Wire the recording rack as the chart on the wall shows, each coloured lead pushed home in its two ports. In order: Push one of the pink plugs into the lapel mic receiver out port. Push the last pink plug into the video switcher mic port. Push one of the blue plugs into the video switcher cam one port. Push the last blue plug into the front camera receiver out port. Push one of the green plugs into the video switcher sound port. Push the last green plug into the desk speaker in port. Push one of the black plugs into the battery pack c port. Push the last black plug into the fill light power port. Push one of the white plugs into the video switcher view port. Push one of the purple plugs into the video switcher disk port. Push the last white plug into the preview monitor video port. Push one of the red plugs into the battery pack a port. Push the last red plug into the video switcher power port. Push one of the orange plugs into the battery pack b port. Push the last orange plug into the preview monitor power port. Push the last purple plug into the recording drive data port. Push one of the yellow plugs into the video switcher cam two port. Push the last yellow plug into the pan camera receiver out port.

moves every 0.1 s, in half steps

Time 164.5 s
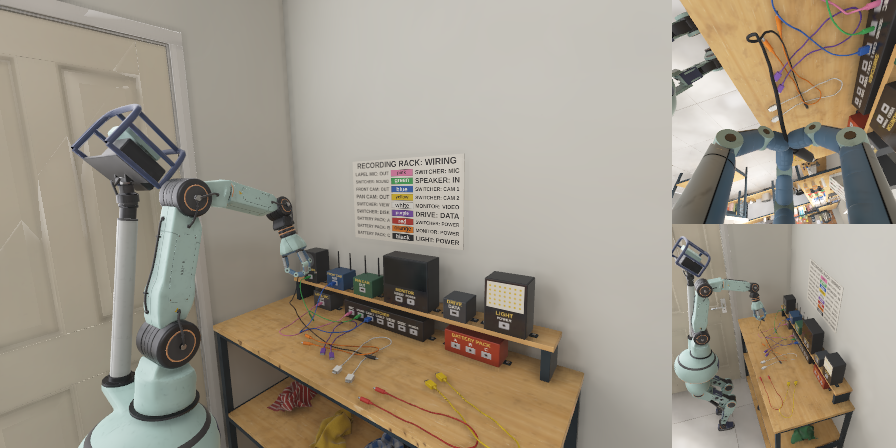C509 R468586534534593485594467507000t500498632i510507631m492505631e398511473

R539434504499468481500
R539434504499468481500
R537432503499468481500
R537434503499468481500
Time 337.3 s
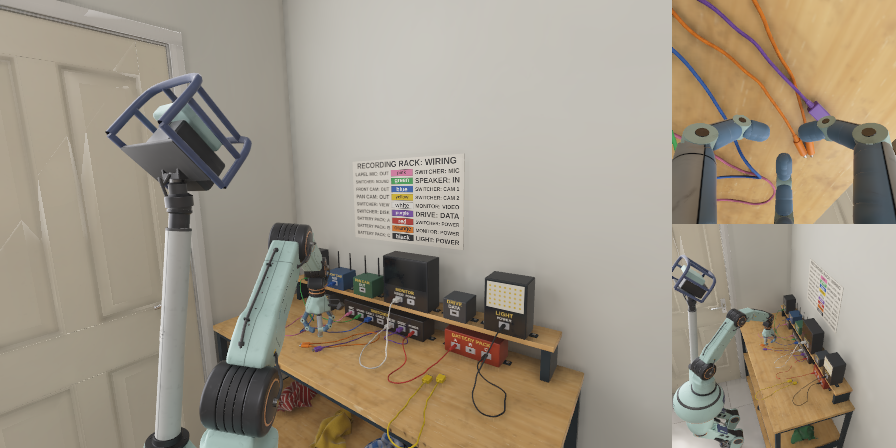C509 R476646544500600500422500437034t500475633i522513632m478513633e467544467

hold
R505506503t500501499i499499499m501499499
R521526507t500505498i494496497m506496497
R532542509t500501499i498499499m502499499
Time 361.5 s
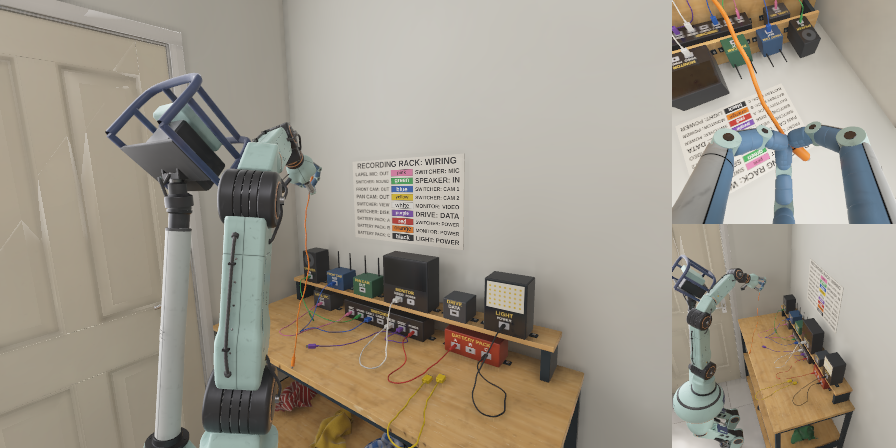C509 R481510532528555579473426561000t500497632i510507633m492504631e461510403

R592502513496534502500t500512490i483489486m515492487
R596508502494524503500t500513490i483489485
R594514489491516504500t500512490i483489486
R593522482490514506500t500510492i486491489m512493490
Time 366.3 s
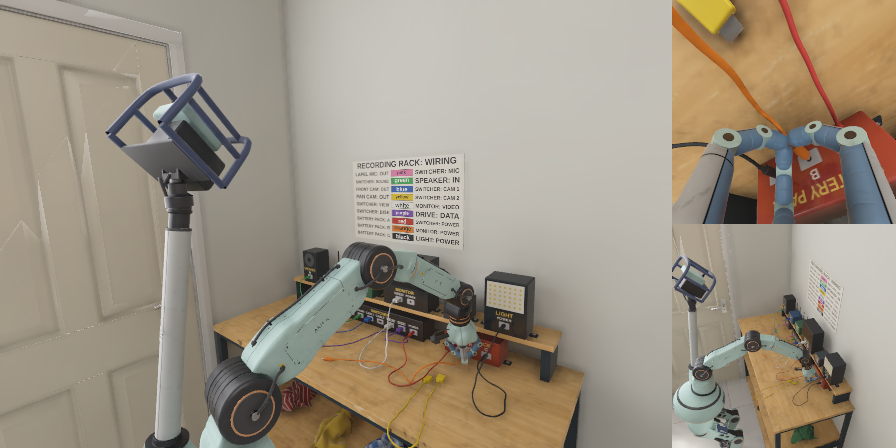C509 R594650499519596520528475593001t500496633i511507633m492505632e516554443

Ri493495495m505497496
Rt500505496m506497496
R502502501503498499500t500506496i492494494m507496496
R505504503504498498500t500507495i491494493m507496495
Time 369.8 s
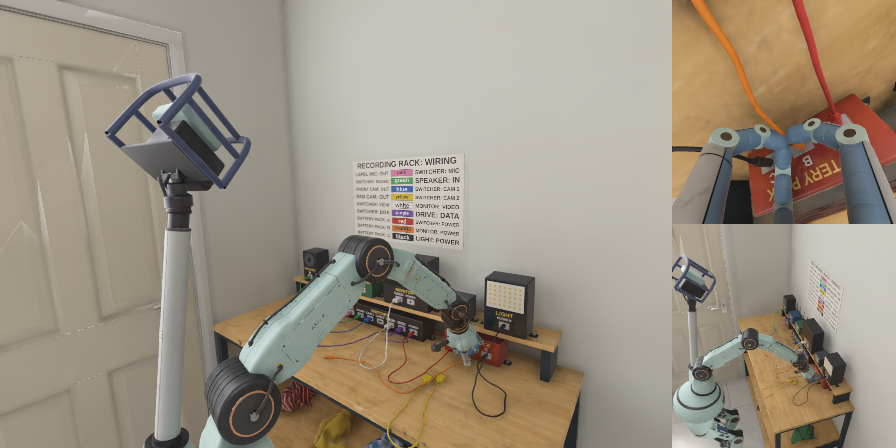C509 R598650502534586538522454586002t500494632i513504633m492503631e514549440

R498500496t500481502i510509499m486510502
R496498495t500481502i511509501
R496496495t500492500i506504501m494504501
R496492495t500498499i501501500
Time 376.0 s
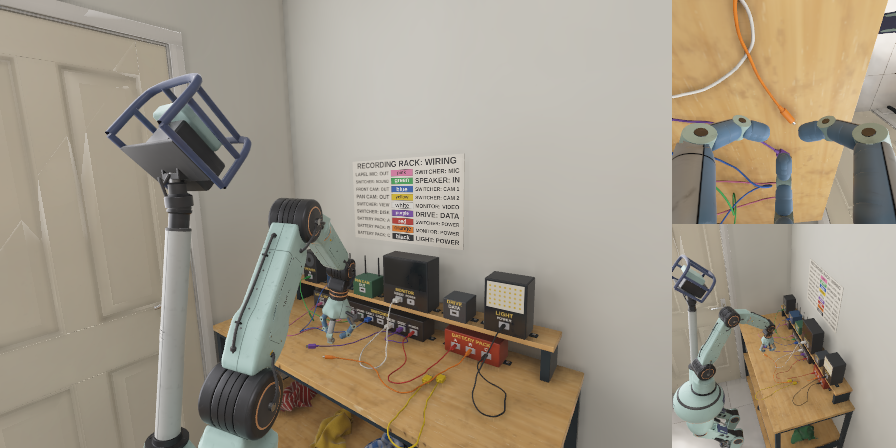C509 R489639517487599506404489474034t500475633i522513632m478512633e475527446

R480546511
R494526503500500500500
hold
hold
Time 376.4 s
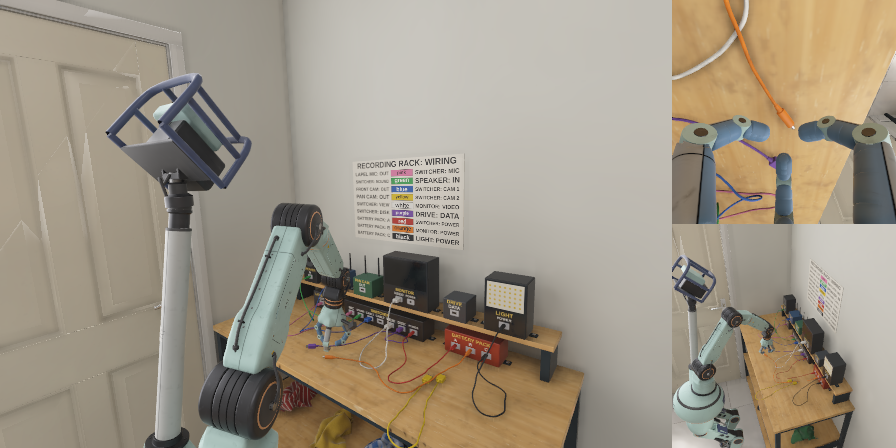C509 R487645518487599505405489470034t500475633i522513632m478512633e475529449

hold
R511512501t500501500i499499500m501499500
R520524502500498500500
R520532502
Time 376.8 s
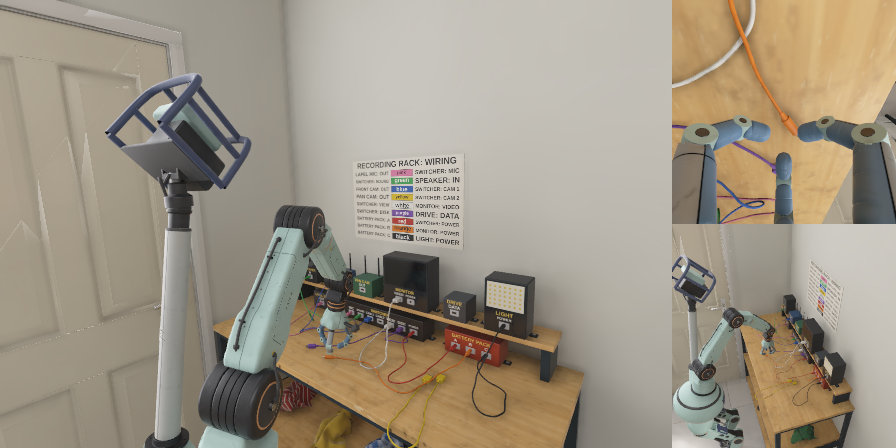C509 R489649518487599505405489470032t500476633i521512632m479512633e476531451

R515532502t500501500m501500500
R509530500
R502524501
R498522499
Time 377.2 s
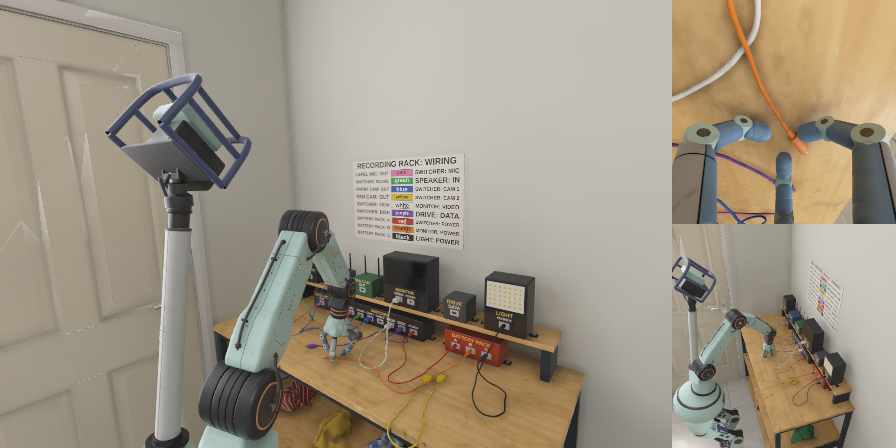C509 R491655519487599505405489470031t500476633i521512632m480512633e478534454

R500516500
R500508500
hold
hold
Rt500504501i496498500m504497500
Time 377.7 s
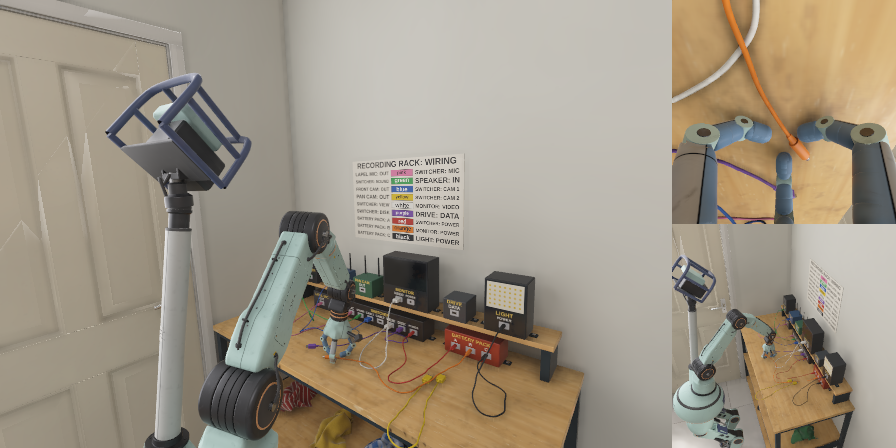C509 R491656519487599506405489470030t500477632i521512632m480512633e478535455

hold
Ri496498500m504498500
Rt500503500i496498500m505498500
Rt500503500i496498500m504498500
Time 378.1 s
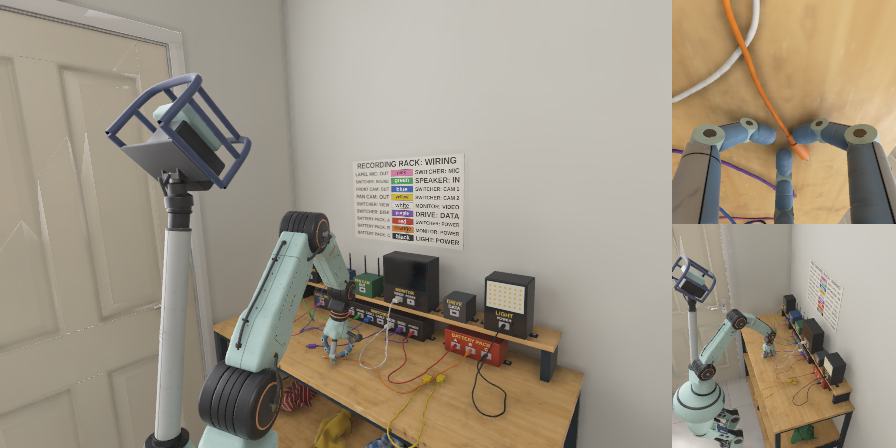C509 R491656519487599506405489470019t500482632i516509633m485509633e478535455

Rt500503500i496498500m504497500
Rt500503501i496497500m504497500
Rt500503501i496497500m504497500
Rt500504501i500500499m501500500
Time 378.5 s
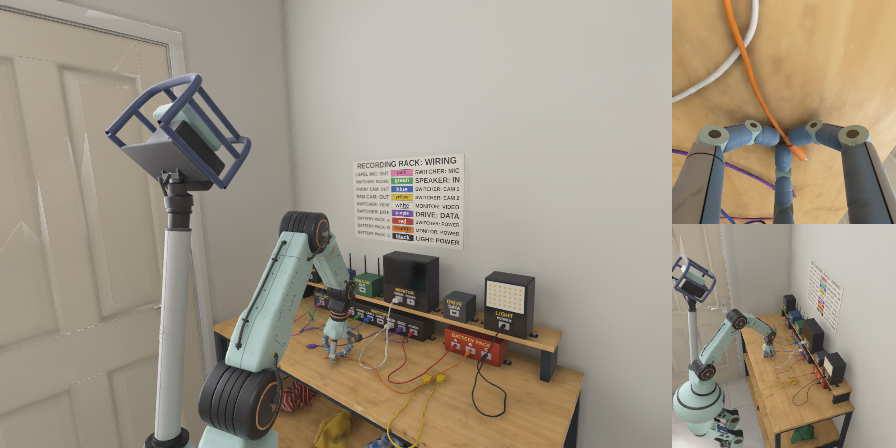C509 R491656519487599505405489470011t500486633i512506633m489506633e478535455

Rt500504500i501501500
Rt500505500
Rt500505500
Rt500505500
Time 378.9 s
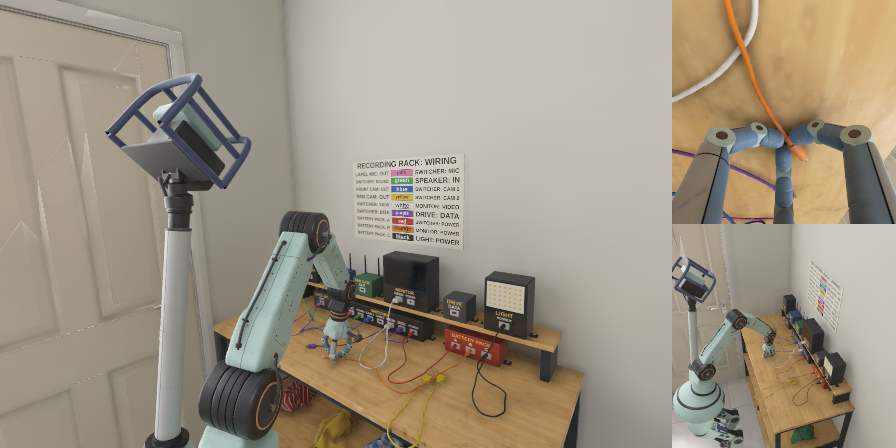C509 R491656519487599505405489470009t500492633i513508633m488506633e478535455

Rt500505500
Rt500505500
Rt500502498i497498498m503498498
Rt500504496i492495495m508495495
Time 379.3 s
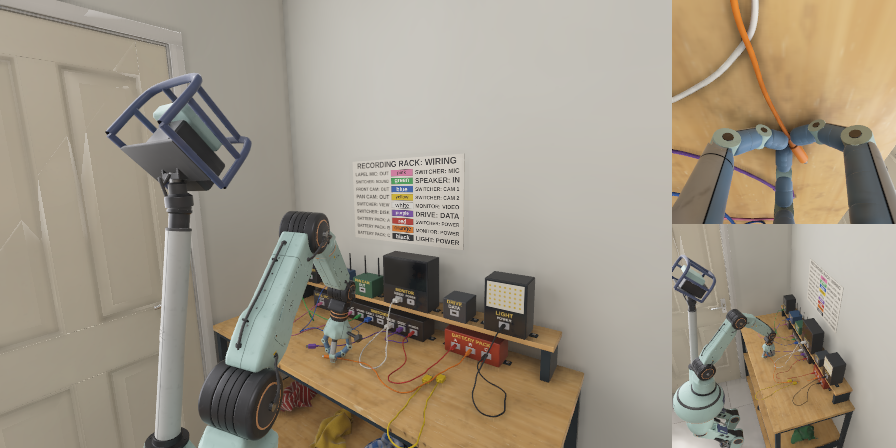C509 R491656519487599505405489470005t500495633i513508633m489506632e478535455

Rt500507494i488492492m512493492
R500494500i488493492
R500480500
R500464500t500505497i493495496m506497497
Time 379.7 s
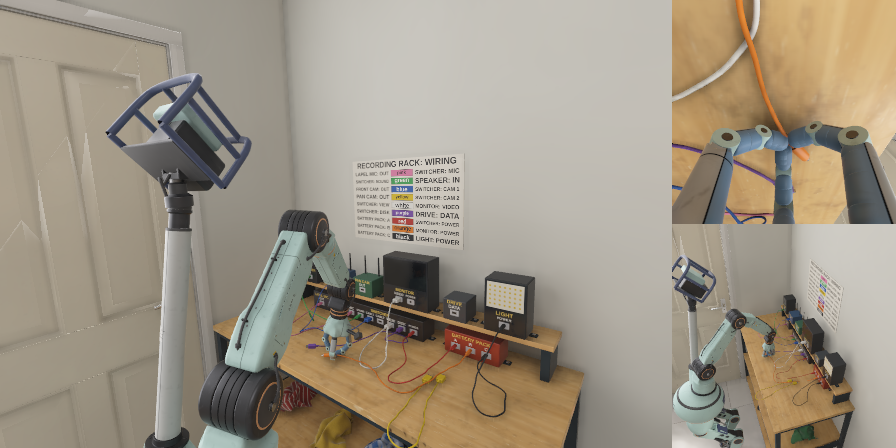C509 R491653519487599505405489470001t500496632i511507632m492504631e478534454

R500450500
R500456500m506497496
Ri492495495
Rt500506496
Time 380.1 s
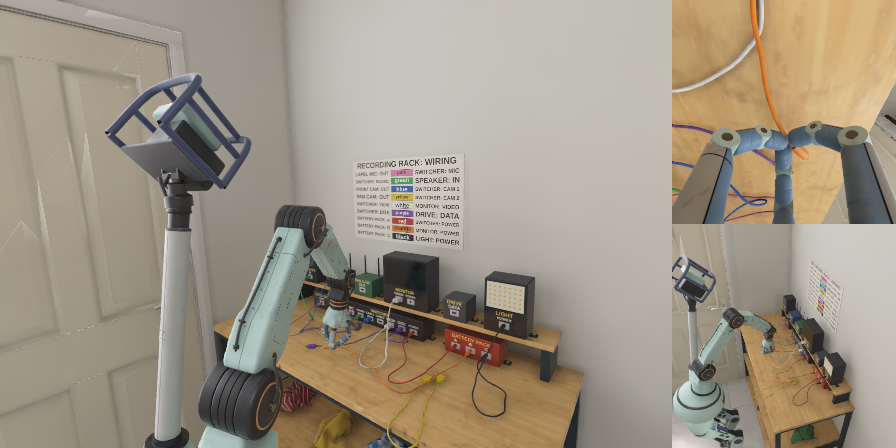C509 R491646518487599505405489470001t500496632i511507632m492504631e476531450

R502500501
hold
hold
R498456503502508501500t500507495i490494493m508496494
R494412506501518503500t500509493i488492491m511494492
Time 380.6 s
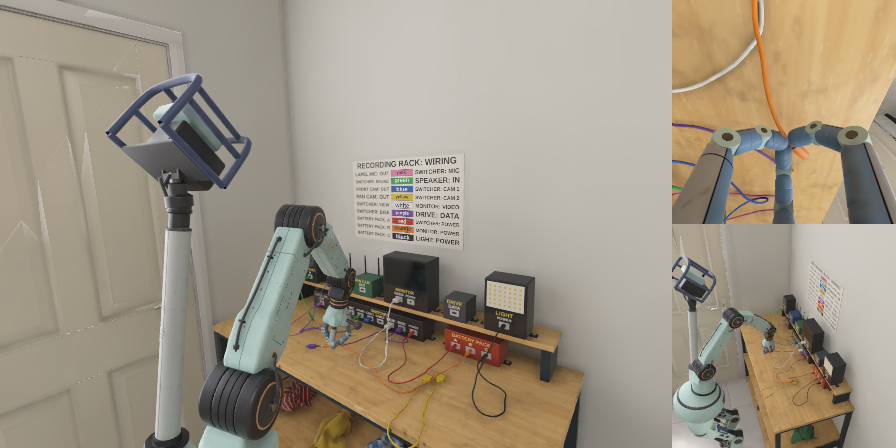C509 R491643519487599506405489472001t500496632i511507632m492504631e476529448

R493386505499534502500i487492490
R494376506500552504500t500510492i486491489m513493490
R493368508501564505500t500512491i484490487m514492488
R493370508501568507500t500513490i483489486m516491487
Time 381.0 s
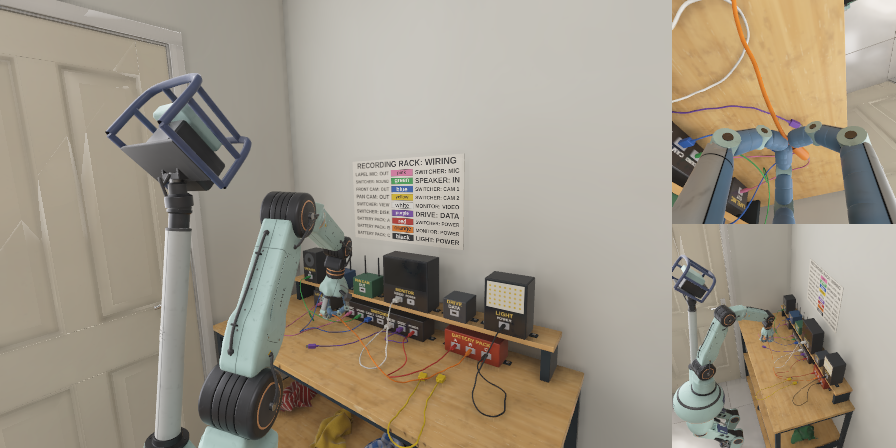C509 R489616521488598512401487508000t500496632i510507632m493504631e471521437

R492370509501574507500
R501380510501578505500m516491486
R543420501502580504500
R591466494504582505500
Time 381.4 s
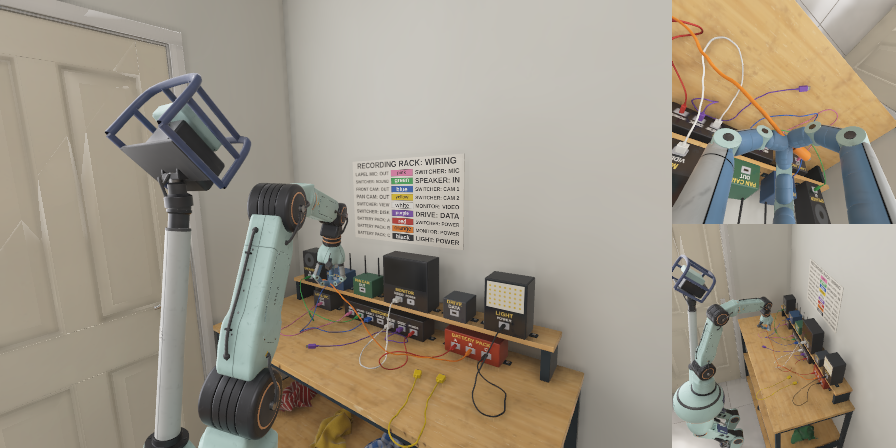C509 R492591522493598520423482561000t500497632i510507632m493504632e468516428

R616514490504582505500
R618546491505582503500
R612562497505578499500
R608568504505574499500
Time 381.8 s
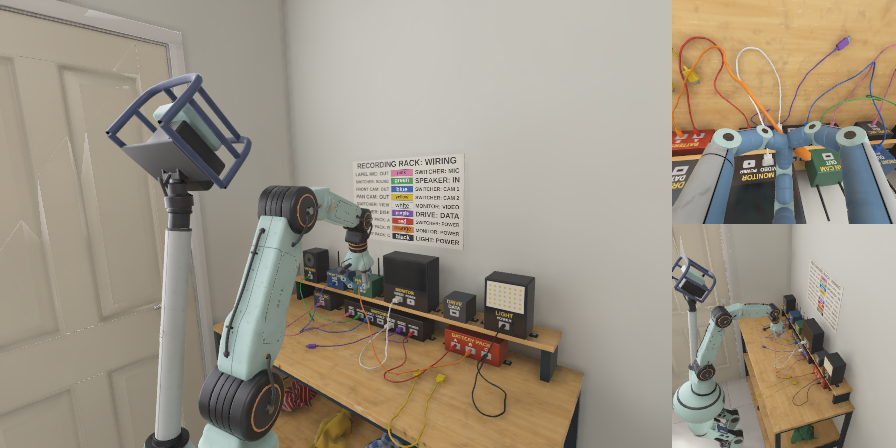C509 R518598520505597524472478593000t500497632i510507632m493504632e474519431

R607576517505570499500
R601580530504562498500
R588574539502550497500
R576560545502536497500
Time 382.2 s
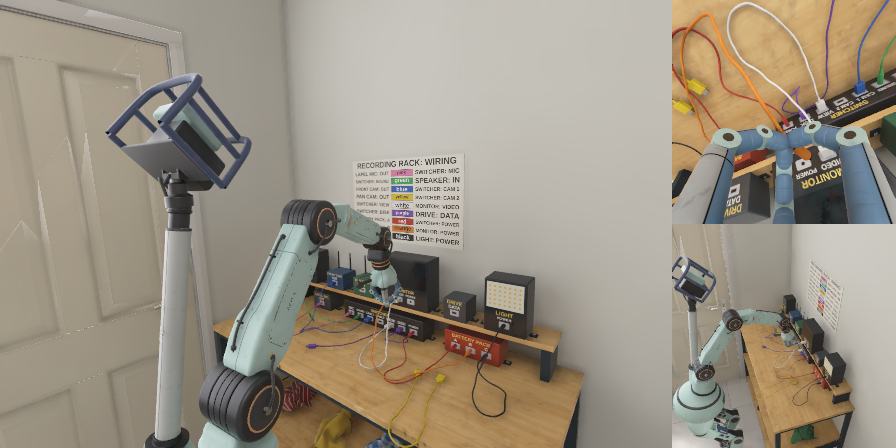C509 R540614526516596522518476595000t500497632i510507632m493504632e484528443

R559540543502520497500
R541524537
R520512521
R505504507t500511491i485490487m514492488
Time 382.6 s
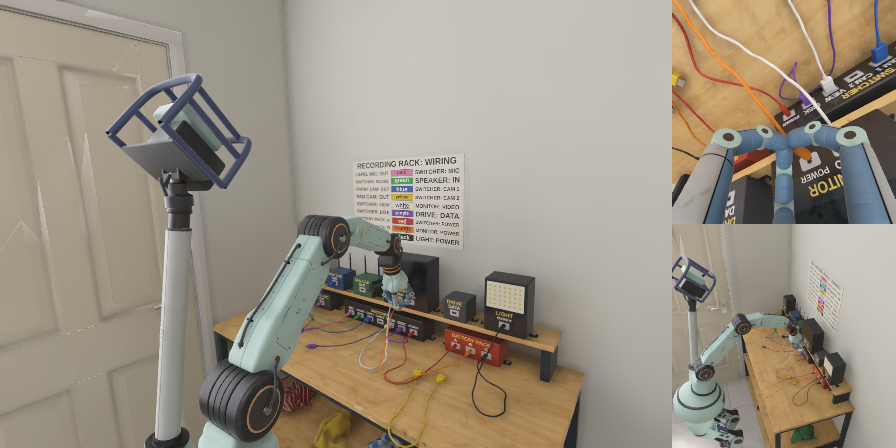C509 R550620533519596521526475593000t500497632i510507632m493504632e490538451

Rt500510493i486491490m512493490
Rt500509493i488492490m511493491
R502502501
R509506508501506503500
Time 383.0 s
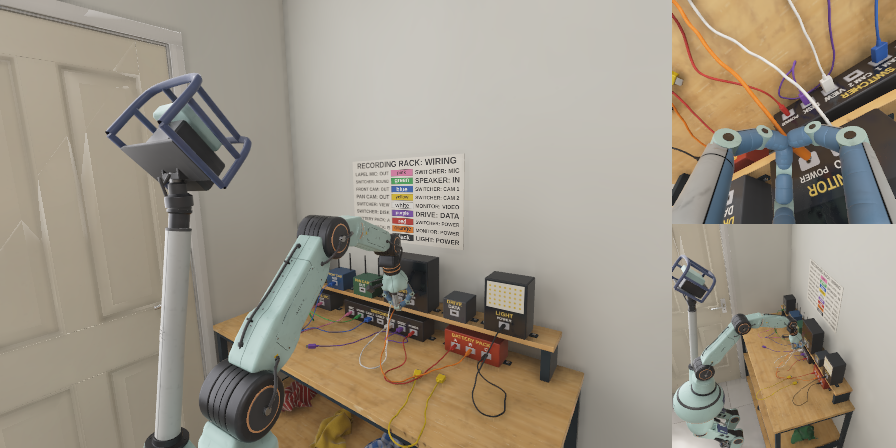C509 R550620533519596521526474593000t500497632i510507632m493504632e490538451

R516508512501512505500
R518510513500510504500
R516508509501508503500
R509504505
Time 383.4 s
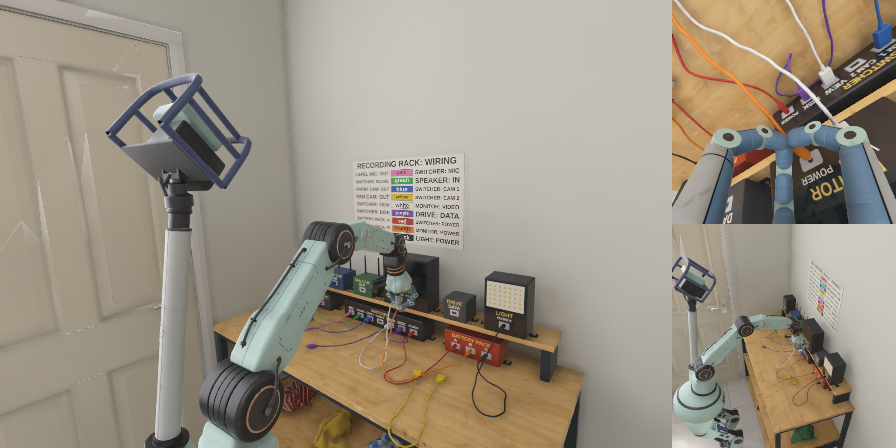C509 R553622536518596520533475591000t500497632i510507632m493504632e493542454

R503500502500502500500
hold
hold
R502502501
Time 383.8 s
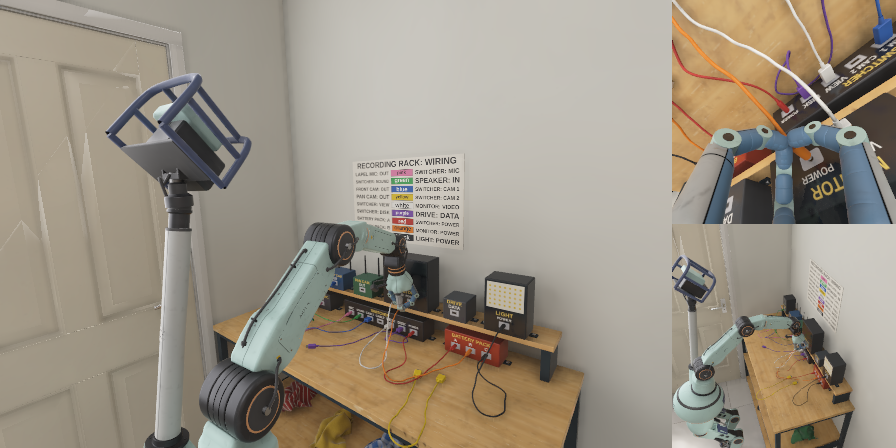C509 R554622536518596520534475591000t500497632i510507632m493504632e493543454

R503502502500498500500
R505502503
R507504504
R507502504
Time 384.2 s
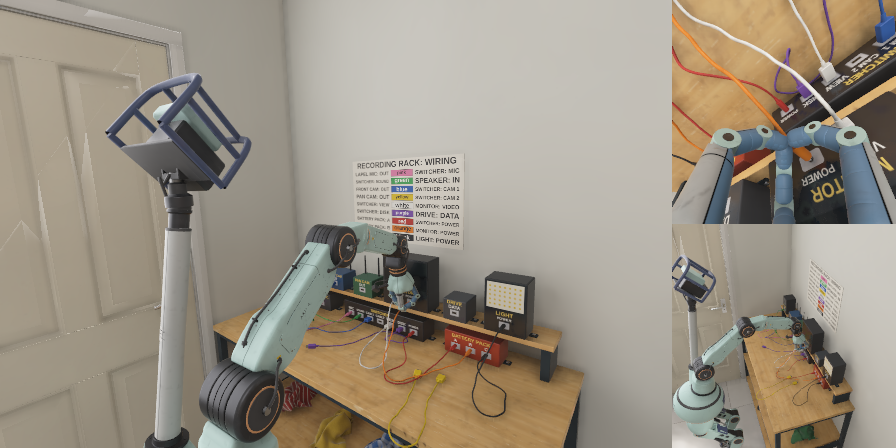C509 R555623537518596520533475591000t500497632i510506632m493504632e494544455

R504500505
R504500505t500511492i486491489m513493489
R503500506t500512491i484491487m514492488
R501500505506500494500t500513490i483490486m516491486
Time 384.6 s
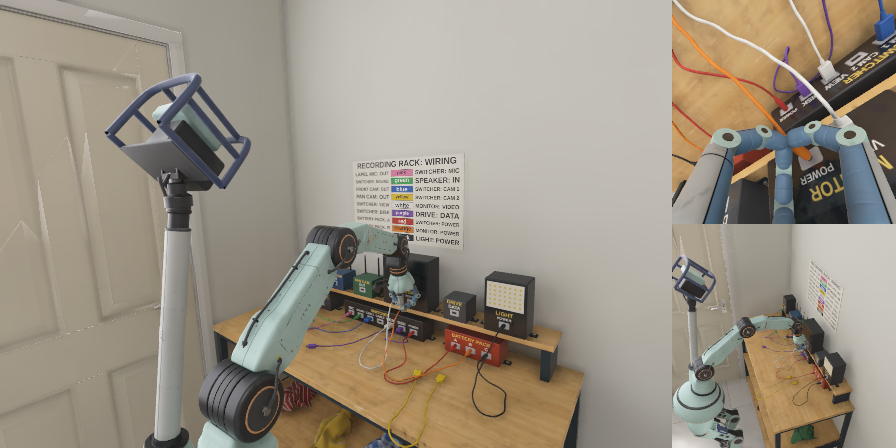C509 R555622537518596520533474591000t500496632i510506632m493504632e494545455

R502498504514500487500
R502496504518500485500
R504498505519500483500
R505498507518500485500t500512491i484491487m514492488
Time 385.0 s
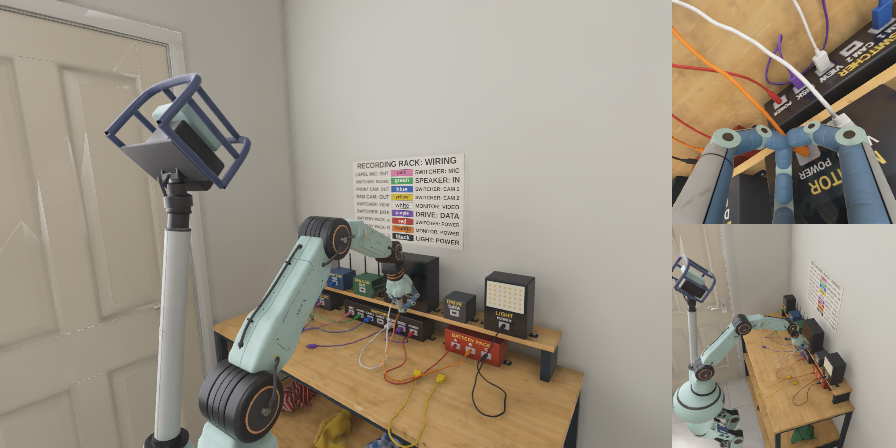C509 R556622538529590532529460587000t500496632i510506632m493503632e491538451

R505496507517500487500i485492488
Ri484492487
Ri484491486m515492487
R505496507501500498500t500513490i483491486
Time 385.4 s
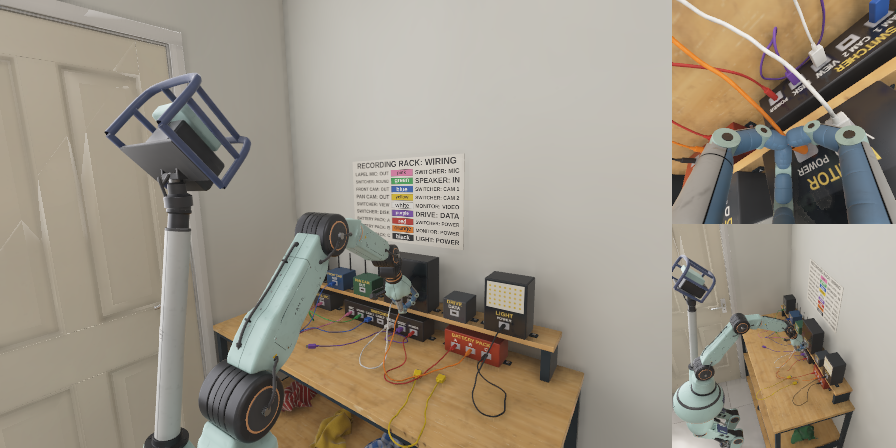C509 R556622538533587537527454585000t500496632i510505632m493503632e489536449

Rt500514490i483491485m516492486
hold
R506496506
R508494507
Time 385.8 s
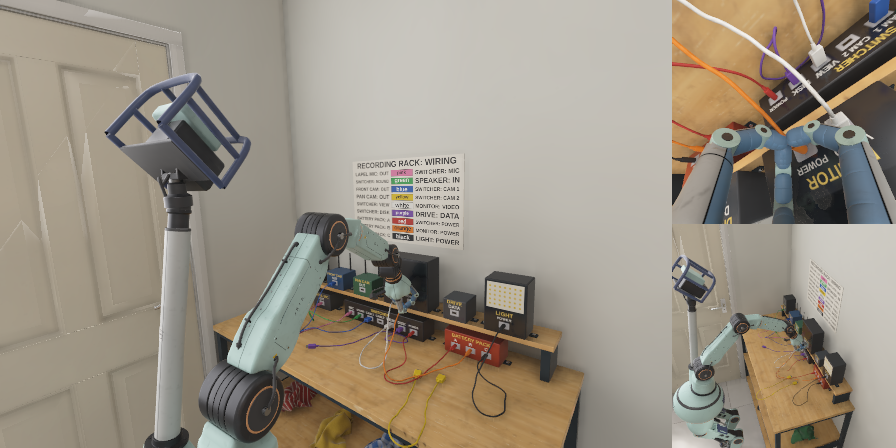C509 R556622538533587537527454585000t500496632i510505632m493503632e489536449

hold
R510494510
R511496513
R511496513
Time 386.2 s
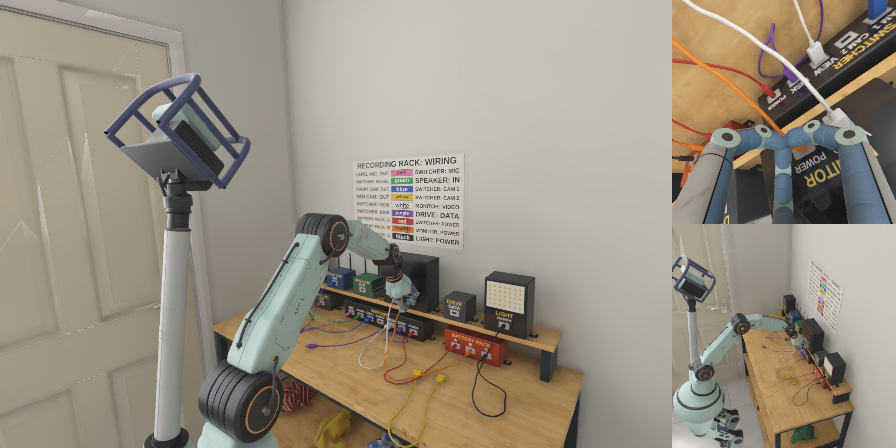C509 R556622539533587537527454585000t500496632i510505632m493503632e490536449

R510498510
hold
hold
R504496505t500511491i485492487m513494488
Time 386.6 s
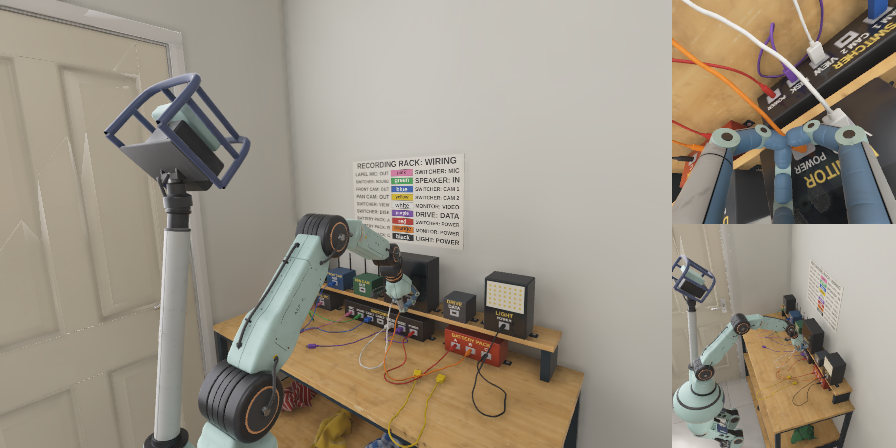C509 R556622539533587537527454585000t500496632i511505632m493503632e490537450

R500498500t500499497i495498494m503500495
R499498497t500485501i507505499m490507500
R498496496t500483501i511507500m486510501
R494496494t500480502i511508501
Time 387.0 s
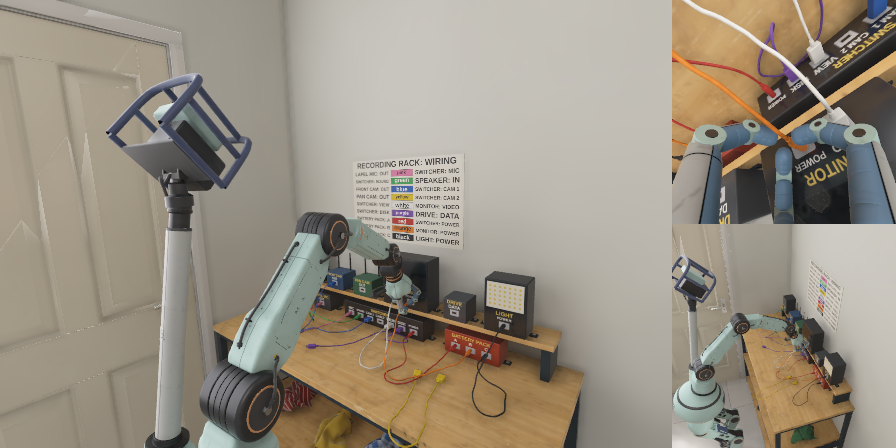C509 R556621538533587537527454584022t500481633i518510632m484509632e489535449

R496496495i507505502
R496494495t500496500i502502501
R495486493
R487476490
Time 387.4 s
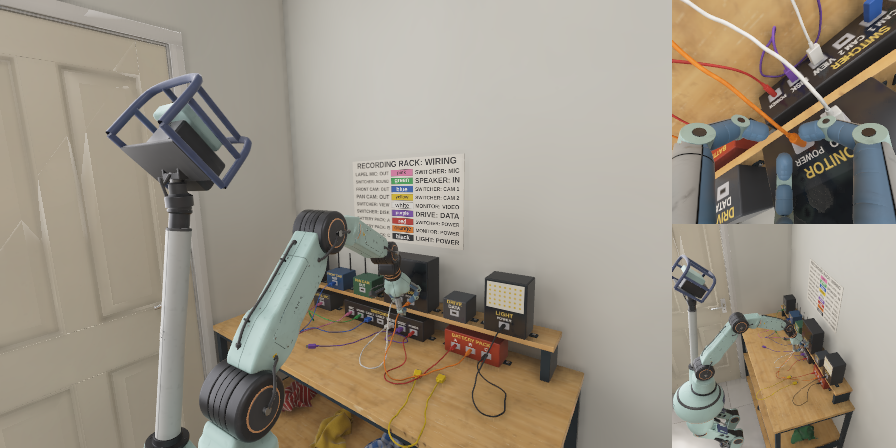C509 R555619537533587537527454584034t500474633i522513633m479513632e488534447

R479466488t500501500
R464458486
R451454486
R449458489
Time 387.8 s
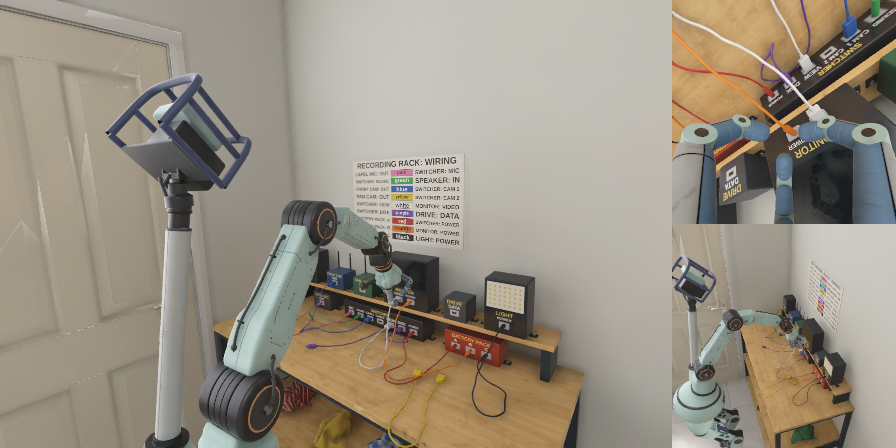C509 R546609534533587537527453584034t500475633i522513633m479513632e483527442

R457468491
R474484497
hold
hold
